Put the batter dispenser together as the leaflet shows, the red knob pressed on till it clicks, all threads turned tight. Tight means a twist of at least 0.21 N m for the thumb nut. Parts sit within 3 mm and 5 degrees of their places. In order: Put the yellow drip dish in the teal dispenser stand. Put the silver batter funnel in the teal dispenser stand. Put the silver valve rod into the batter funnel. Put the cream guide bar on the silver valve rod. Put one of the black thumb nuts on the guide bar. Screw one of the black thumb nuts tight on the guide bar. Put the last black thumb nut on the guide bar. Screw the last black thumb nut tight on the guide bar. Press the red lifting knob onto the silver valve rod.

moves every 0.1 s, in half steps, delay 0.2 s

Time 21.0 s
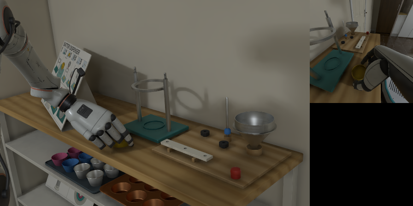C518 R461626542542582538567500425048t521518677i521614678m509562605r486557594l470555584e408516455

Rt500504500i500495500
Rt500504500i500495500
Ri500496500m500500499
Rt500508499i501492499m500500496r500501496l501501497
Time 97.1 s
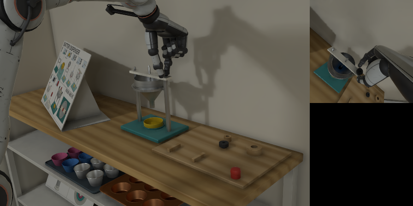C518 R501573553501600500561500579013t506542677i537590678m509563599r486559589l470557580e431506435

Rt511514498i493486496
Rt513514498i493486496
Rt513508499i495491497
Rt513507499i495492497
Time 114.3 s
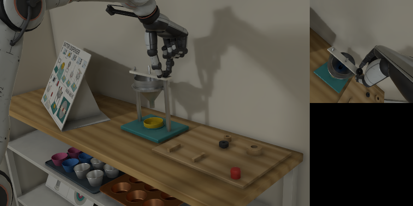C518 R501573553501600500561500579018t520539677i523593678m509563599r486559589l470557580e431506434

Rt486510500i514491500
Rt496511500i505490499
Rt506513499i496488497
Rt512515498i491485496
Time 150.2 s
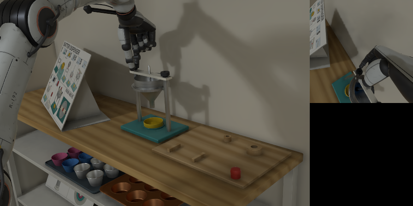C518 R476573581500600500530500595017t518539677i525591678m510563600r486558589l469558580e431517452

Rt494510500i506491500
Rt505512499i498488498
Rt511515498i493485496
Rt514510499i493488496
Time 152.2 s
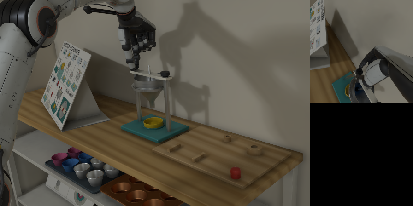C518 R476573581500600500530500595016t517539677i525591678m510563600r486558589l469558580e431517452

Rt500511500i500490499
Rt509514499i494486497
Rt513514498i493485495
Rt514509499i494489496
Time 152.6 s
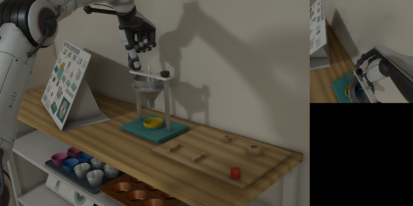C518 R476573581500600500530500595000t503550677i540581678m510563600r486558589l469558580e431517452

Ri494490496
Rt514509498i493490495
Rt514511497i493489495
Rt515512496i493488495
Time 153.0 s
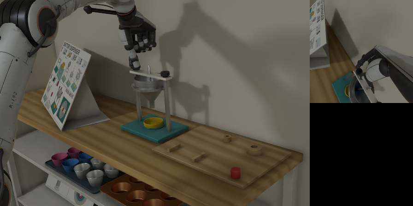C518 R476573581500600500530500595001t507549678i536581679m510563600r486558589l469558580e431517452

Rt515513496i494487495
Rt514515495i494486494
Rt513516495
Ri498484495
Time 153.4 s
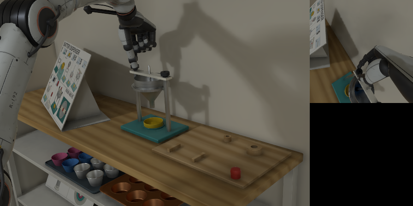C518 R476573581500600500530500595008t515544677i528586679m510563600r486558589l469558580e431517452

Rt503499500i497501500
Rt501496500i498504500
Rt500496499i500504499
Rt495498499i506502499
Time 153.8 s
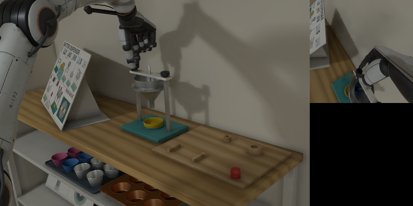C518 R476573581500600500530500595011t520543677i522588679m510563600r486558589l469558580e431517452

Rt488502500i513498500
Rt484507500i516493500
Rt486509500i513492500
Rt496510499i504491499
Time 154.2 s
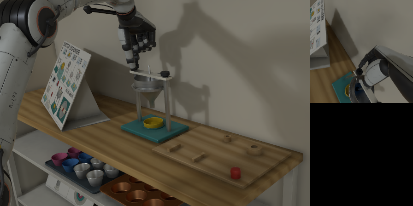C518 R476573581500600500530500595014t512541677i532590678m510563600r486558589l469558580e431517452

Rt506513499i496488498
Rt512515499i492485496
Rt513510500i493488497
Rt513510499i494489496
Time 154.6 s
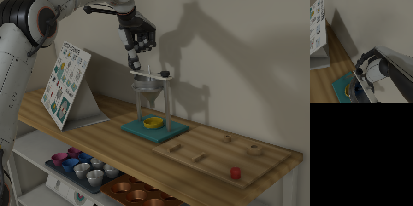C518 R476573581500600500530500595000t504551677i539580678m510563600r486558589l469558580e431517452

Rt514510498i494489495
Rt515510497i494489495
Rt516511497i493488495
Rt516513496i493488494
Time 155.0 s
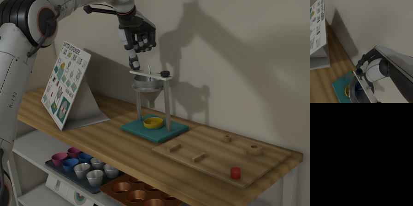C518 R476573581500600500530500595002t507549677i536582679m510563600r486558589l469558580e431517452

Rt516514495i493486494
Ri494485494
Rt512517495i496484495
Rt503501500i497500500
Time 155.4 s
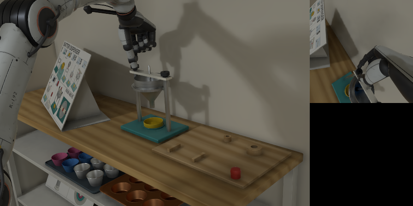C518 R476573581500600500530500595010t516543677i527587679m510563600r486558589l469558580e431517452

Rt500498500i499503500
Rt499496500i500504500
Rt496497499i503502499
Rt489500500i509499500
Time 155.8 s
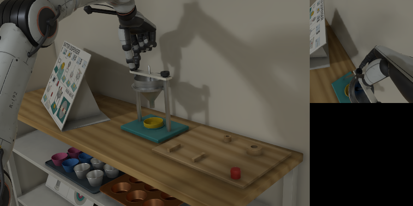C518 R476573581500600500530500595013t522542677i522589679m510563600r486558589l469558580e431517452

Rt484505500i515495500
Rt484509500i515492500
Rt492510499i508491499
Rt502512499i499489498
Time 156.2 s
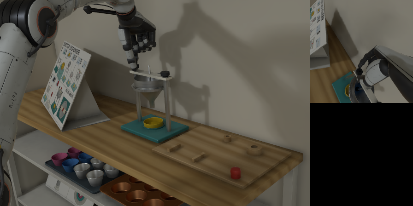C518 R476573581500600500530500595012t507542677i536588679m510563600r486558589l469558580e431517452

Rt510514499i493486497
Rt512514498i493486496
Rt514509499i494490496
Ri494490496
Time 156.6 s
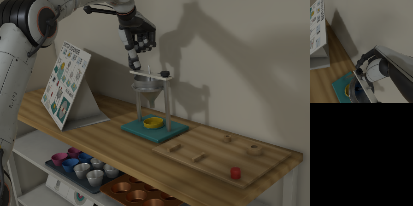C518 R476573581500600500530500595000t504551677i538579678m510563600r486558589l469558580e431517452

Rt515510498i494490495
Rt514511497i493489495
Rt515512496i493488495
Rt514513496i493487495
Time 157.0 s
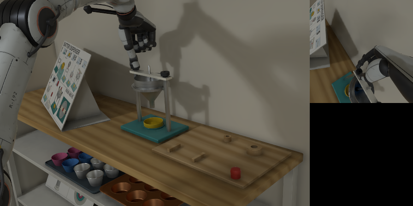C518 R476573581500600500530500595003t508548677i535582679m510563600r486558589l469558580e431517452

Rt513515495i494486494
Rt512517495i496485495
hold
Rt502498500i498502500
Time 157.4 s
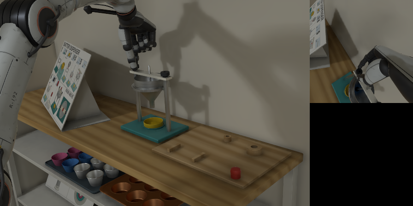C518 R476573581500600500530500595010t518544677i524587678m510563600r486558589l469558580e431517452

Rt501496499i500504499
Rt499496499i501504499
Rt493499500i507501500
Rt486503500i513497500
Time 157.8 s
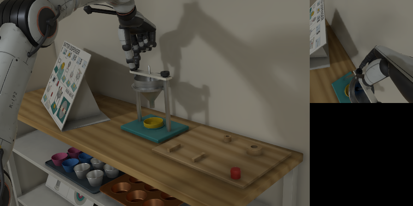C518 R476573581500600500530500595014t521541677i522590678m510563600r486558589l469558580e431517452

Rt483508500i516493500
Rt488509500i511491500
Rt498510500i503490499
Rt508513499i495487497
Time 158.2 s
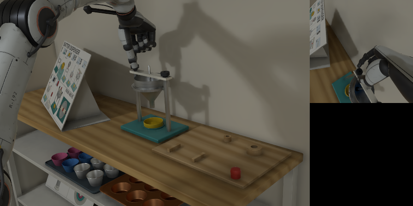C518 R476573581500600500530500595008t504545677i539586678m510563600r486558589l469558580e431517452

Rt512515498i492485496
Rt513510499i493489496
Rt514509499i494489496
Rt514509498i494489495
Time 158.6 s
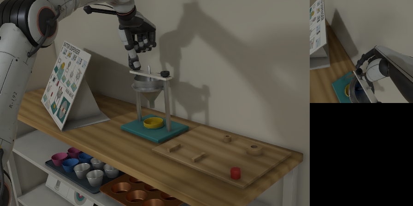C518 R476573581500600500530500595000t504551677i538580679m510563600r486558589l469558580e431517452

Rt515511497i493489495
Rt516512497i493488495
Rt516513496i493487495
Rt515515495i494486494
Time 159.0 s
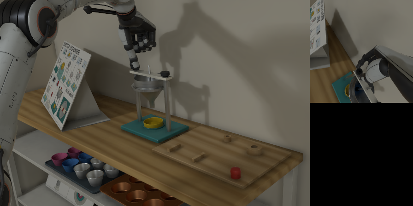C518 R476573581500600500530500595005t508547677i533584679m510563600r486558589l469558580e431517452

Rt514517495i495485494
Rt511518495
Rt502500499i497500499
Rt499497499i499503500
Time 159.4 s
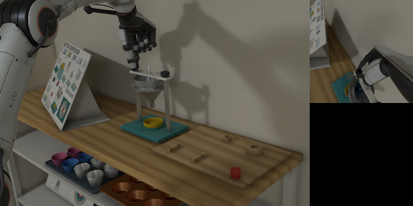C518 R476573581500600500530500595011t521543677i524587679m510563600r486558589l469558580e431517452

Rt499496499i500504500
Rt495498500i505502500
Rt488501500i511499500
Rt483506500i515494500
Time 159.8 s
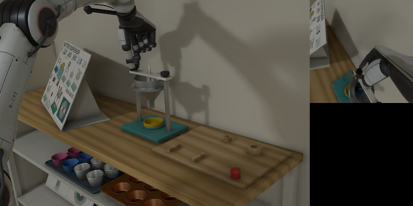C518 R476573581500600500530500595016t521540677i523591678m510563600r486558589l469558580e431517452

Rt485509500i514491500
Rt494510500i506491499
Rt504512500i497489498
Rt511515498i492486496
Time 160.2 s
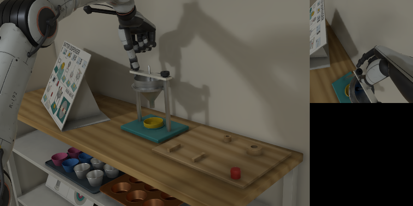C518 R476573581500600500530500595006t502546677i541584679m510563600r486558589l469558580e431517452

Rt514510499
hold
Rt514509499i495489496
Rt513511497i493489495
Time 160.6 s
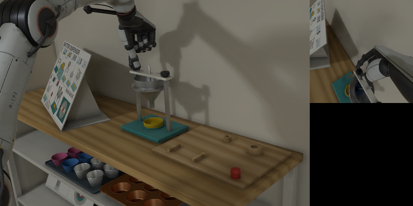C518 R476573581500600500530500595000t506550677i537580678m510563600r486558589l469558580e431517452

Rt514511497i493489495
Rt515513496i493488495
Rt514514495i493487494
Rt513515495
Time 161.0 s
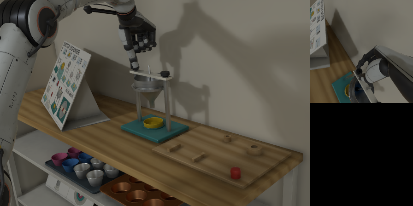C518 R476573581500600500530500595006t511546677i532584679m510563600r486558589l469558580e431517452

R498498497t511517495i496485495
Rt504500500i497500500
Rt502498499i498503500
Rt502496500i500504500
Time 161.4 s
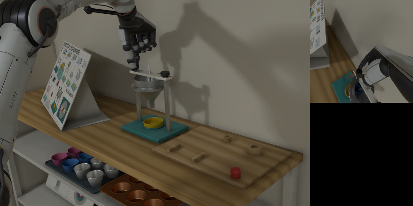C518 R476573581500600500530500595010t520543677i523587678m510563600r486558589l469558580e431517452

Rt498497500i502503500
Rt491500500i508500500
Rt485504500i514496500
Rt484508500i515492500
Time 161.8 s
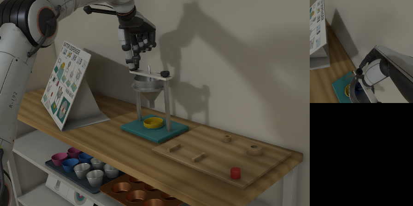C518 R476573581500600500530500595016t521540677i523591679m510563600r486558589l469558580e431517452

Rt490509499i510491499
Rt500511499i501490498
Rt509514499i494487497
Rt512515499i492485496
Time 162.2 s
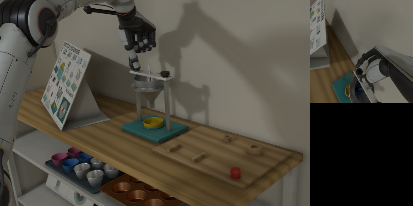C518 R476573581500600500530500595003t502548677i541582678m510563600r486558589l469558580e431517452

Rt514510499i494489496
hold
Rt515510498i494490495
Rt515511497i493489495
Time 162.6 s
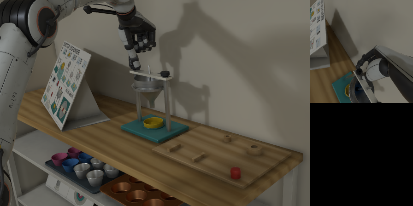C518 R476573581500600500530500595000t505550677i537580679m510563600r486558589l469558580e431517452

Rt516511497i492489495
Rt516513496i493487495
Rt516515495i494486494
Ri495485495
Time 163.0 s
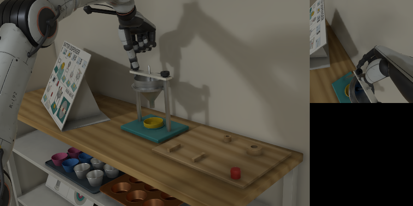C518 R476573581500600500530500595007t511545677i530585679m510563600r486558589l469558580e431517452

Rt512518495
Rt503500499i498501499
Rt499496499i500504499
Ri501504500
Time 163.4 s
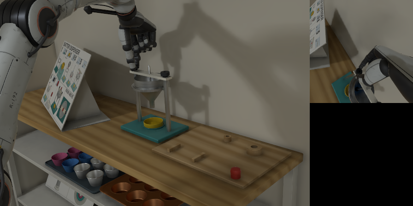C518 R476573581500600500530500595011t523543677i522588679m510563600r486558589l469558580e431517452

Rt493498500i506502500
Rt486503500i512498500
Rt483507500i516493500
Rt486509500i512491500
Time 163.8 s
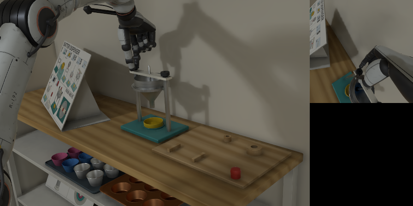C518 R476573581500600500530500595017t520539677i524591678m510563600r486558589l469558580e431517452

Rt496510500i504490499
Rt506513499i496488497
Rt512515498i492485496
Rt514510499i494489497
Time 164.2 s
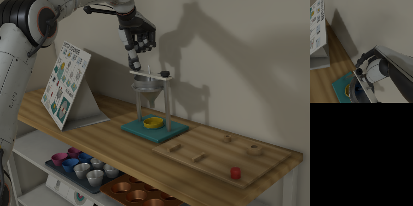C518 R476573581500600500530500595000t503550677i540580678m510563600r486558589l469558580e431517452

Rt514509499i495490496
Rt514510499i494490496
Rt514511497i493490495
Rt514512497i493489495
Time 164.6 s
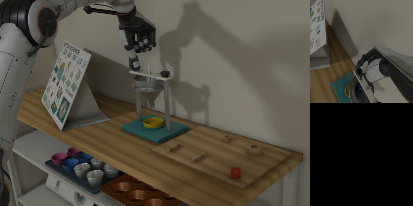C518 R476573581500600500530500595001t507549677i537580678m510563600r486558589l469558580e431517452

Rt515513496i494488495
Rt514514495i494487495
Rt514516495i495486495
Ri496485495
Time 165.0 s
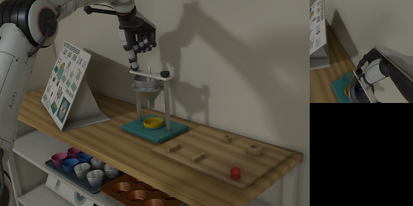C518 R476573581500600500530500595008t513545678i529585679m510563600r486558589l469558580e431517452

Rt504500500i496501500
Rt502497499i498503499
Rt501496499i500504499
Rt497498500i503503500
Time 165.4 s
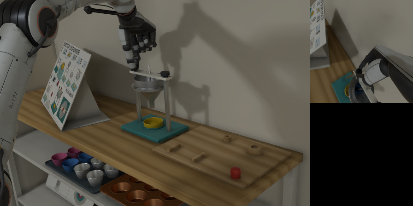C518 R476573581500600500530500595012t520542678i522588679m510563600r486558589l469558580e431517452

Rt490501500i510500500
Rt484506500i515495500
Rt484509500i515492500
Rt492509500i508491500
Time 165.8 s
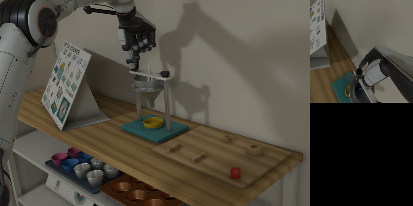C518 R476573581500600500530500595016t517540677i526591678m510563600r486558589l469558580e431517452

Rt502511499i499489498
Rt510514498i493486496
Rt512515498i492486496
Rt514509499i494489496
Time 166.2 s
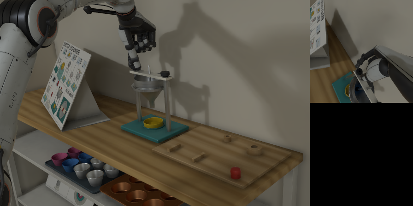C518 R476573581500600499530500595000t503551677i539580678m510563600r486558589l469558580e431517452

Ri495490496
Rt515510498i494490495
Rt515511497i493489495
Rt516512496i493488495
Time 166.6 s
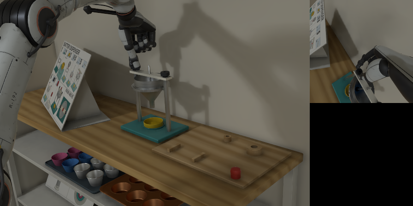C518 R476573581500600500530500595002t506549677i536581678m510563600r486558589l469558580e431517452

R499498496t516514496i493487495
Rt516515495i494486494
Rt514517495i495485494
Ri498483495
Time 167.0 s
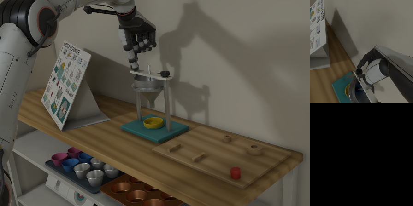C518 R476573581500600500530500595010t514544677i528587679m510563600r486558589l469558580e431517452

Rt500499500i498501500
Rt498496500i500504500
Rt497496499i502504499
Rt492498500i508501500
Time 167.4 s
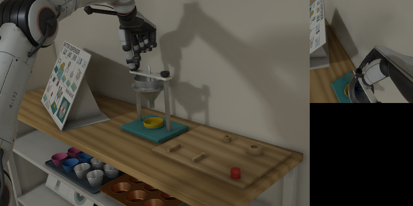C518 R476573581500600500530500595011t523543677i522588679m510563600r486558589l469558580e431517452

Rt485503500i513497500
Rt483508500i515492500
Rt488510500i510491500
Rt498511499i502490499
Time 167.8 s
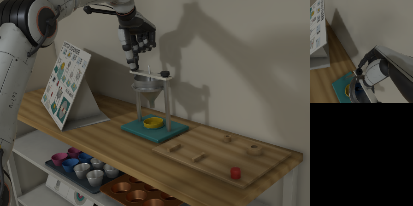C518 R476573581500600500530500595013t510541677i533589678m510563600r486558589l469558580e431517452

Rt508513499i496487497
Rt512514498i493485496
Rt514509499i494489496
Ri494490496
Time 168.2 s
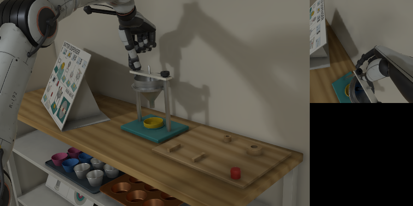C518 R476573581500600500530500595000t504552677i539579678m510563600r486558589l469558580e431517452

Rt514509498i494490495
Rt514510497i493489495
Rt515511497i493488495
Rt515513496i493487495
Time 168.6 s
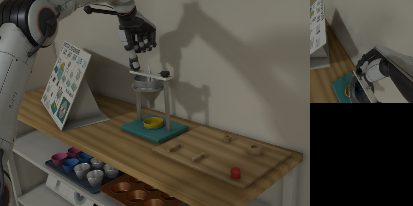C518 R476573581500600500530500595003t508549677i535582679m510563600r486558589l469558580e431517452

Rt514514495i493486494
Rt513516495
Rt511517495i497484495
Rt504500500i498501500
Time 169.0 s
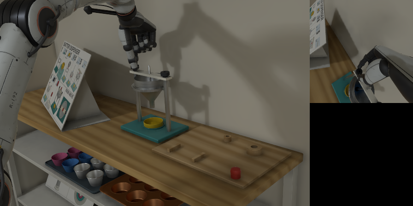C518 R476573581500600500530500595010t517544677i525587679m510563600r486558589l469558580e431517452

Rt502497500i499504500
Rt500496499i500504499
Rt495498499i504502499
Rt488501500i511498500
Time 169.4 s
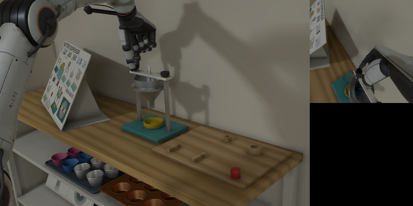C518 R476573581500600500530500595014t521541677i522590679m510563600r486558589l469558580e431517452

Rt484506500i516494500
Rt485509500i514491500
Rt494510500i506491500
Rt504512499i497489498
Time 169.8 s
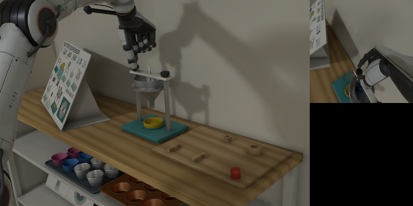C518 R476573581500600500530500595010t506543677i537587678m510563600r486558589l469558580e431517452

Rt512514499i493486496
Rt514510499i493488496
Rt514509499
Ri494489495
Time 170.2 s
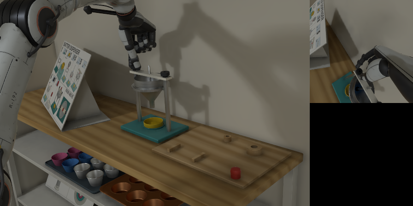C518 R476573581500600500530500595000t504551677i538580678m510563600r486558589l469558580e431517452

Rt514510498i493488495
Rt515511497i492488495
Rt516512496i493487495
Rt516514495i493486494
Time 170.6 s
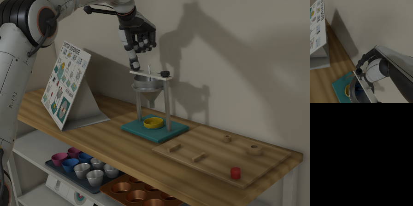C518 R476573581500600500530500595003t507548677i535583679m510563600r486558589l469558580e431517452

Rt515516495
Rt512518495i496484494
Rt503500499i497500499
Rt500498500i498502500
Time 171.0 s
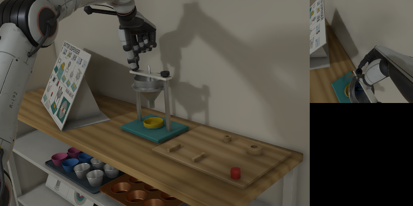C518 R476573581500600500530500595010t520543677i524587679m510563600r486558589l469558580e431517452

Rt499496500i500504500
Rt497497500i502502500
Rt491499500i509500500
Rt485504500i515496500
